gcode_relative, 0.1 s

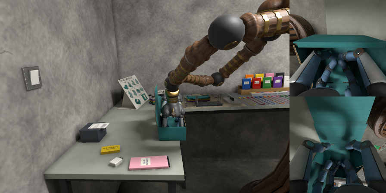R 700 -99 845, 11 40 -91, -70 68 21, 71, tips 0 -46 179, 46 0 178, 0 45 178, -45 3 178. L 694 33 811, 3 -1 -100, 70 72 1, 11, tips 0 16 171, 15 1 171, 1 -15 171, -15 1 172. Base. Camera 701 992 1236, 14 -97 -21, -99 -13 -8

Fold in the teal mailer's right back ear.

T1 G91 G1 X-1.4 Y-7.6 Z-0.1 A0.0 B0.0 C0.0 S73.1
T2 G91 G1 X0.1 Y0.6 Z-0.1 A0.0 B0.0 C0.0 S30.7
